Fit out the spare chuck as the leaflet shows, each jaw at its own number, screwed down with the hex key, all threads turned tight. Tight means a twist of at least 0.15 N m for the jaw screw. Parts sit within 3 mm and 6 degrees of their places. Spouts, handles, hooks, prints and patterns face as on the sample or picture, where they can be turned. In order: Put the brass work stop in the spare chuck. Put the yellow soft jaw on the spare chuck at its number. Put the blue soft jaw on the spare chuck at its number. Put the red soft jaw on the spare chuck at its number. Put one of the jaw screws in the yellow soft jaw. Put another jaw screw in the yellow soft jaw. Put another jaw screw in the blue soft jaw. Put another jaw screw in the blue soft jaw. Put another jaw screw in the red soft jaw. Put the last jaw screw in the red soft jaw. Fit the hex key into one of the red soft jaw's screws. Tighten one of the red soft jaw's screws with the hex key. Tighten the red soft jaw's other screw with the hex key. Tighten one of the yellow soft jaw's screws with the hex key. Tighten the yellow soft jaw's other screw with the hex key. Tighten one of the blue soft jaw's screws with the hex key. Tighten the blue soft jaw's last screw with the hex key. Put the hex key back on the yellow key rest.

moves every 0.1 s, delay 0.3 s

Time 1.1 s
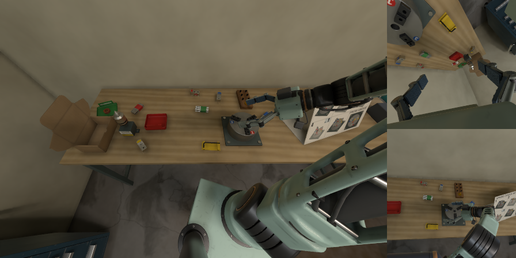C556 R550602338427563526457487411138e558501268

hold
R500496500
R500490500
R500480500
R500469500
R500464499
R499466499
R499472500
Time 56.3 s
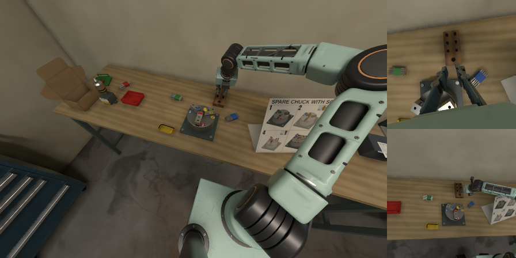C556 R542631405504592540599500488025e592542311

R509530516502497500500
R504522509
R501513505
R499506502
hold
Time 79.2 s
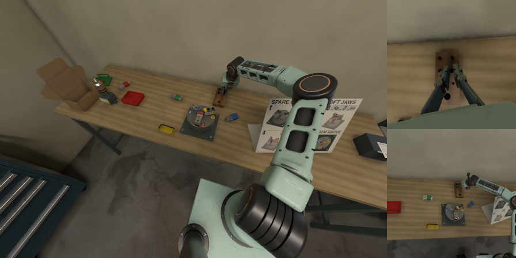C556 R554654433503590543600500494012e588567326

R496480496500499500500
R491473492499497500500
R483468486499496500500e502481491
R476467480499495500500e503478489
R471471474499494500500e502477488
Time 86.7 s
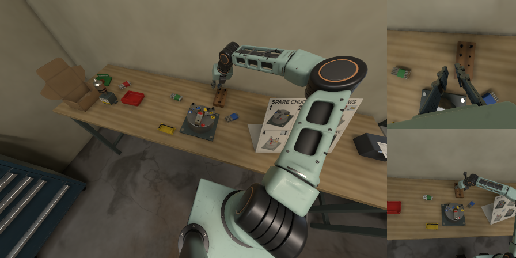C556 R536637423497591541600501506023e587553322

R506518510
R502511505
hold
R500501501
hold
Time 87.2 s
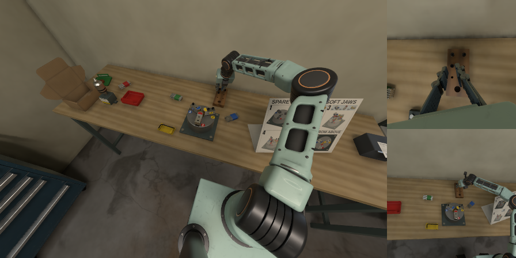C556 R544649432500591542600500499023e585563327

R500500500
hold
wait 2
R500503501
R500506503
R500510505
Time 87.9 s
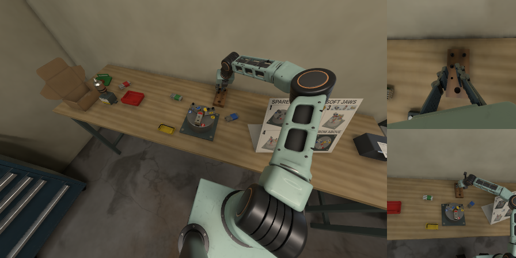C556 R544649432501590543600500499023e585564327

R500513506
R500514506
R501512506
R501508504
R500504502
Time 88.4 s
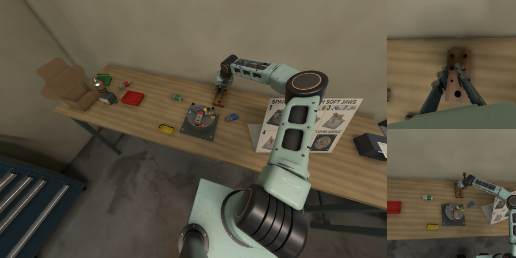C556 R544653434501591543600500499023e583567329

hold
hold
R500500500500501501477
hold
R500500500500500500500
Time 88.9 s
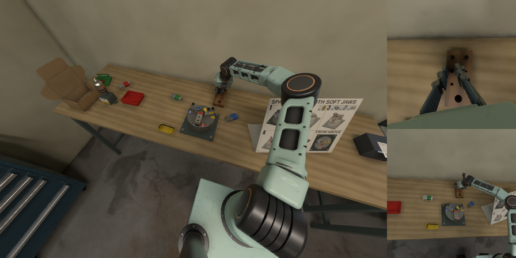C556 R544657436501590543600500499023e582570330

hold
hold
hold
R500498500
R500496500
R500493500
